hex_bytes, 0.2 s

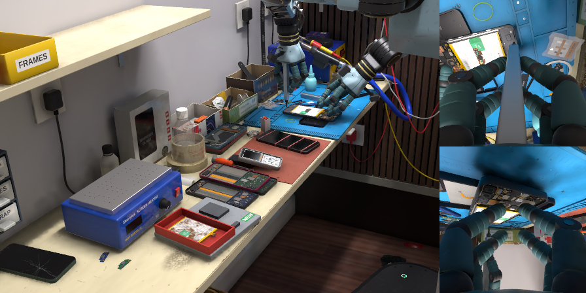R 277 602 1543, -71 70 5, -7 0 -100, 13, tips 19 -15 131, 19 15 131, -19 15 131, -19 -14 131. L 186 562 1622, 7 100 3, -70 2 72, 7, tips 19 13 131, 19 -11 131, -19 -5 130, -19 5 130. Base. Camera 645, -2 42 91, 100 5 0

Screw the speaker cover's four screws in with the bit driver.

800800800800800800E0380080080080080080080080080080080080081A86F7FE79C7C927FFFF800800800800800800800800800800800800800800800
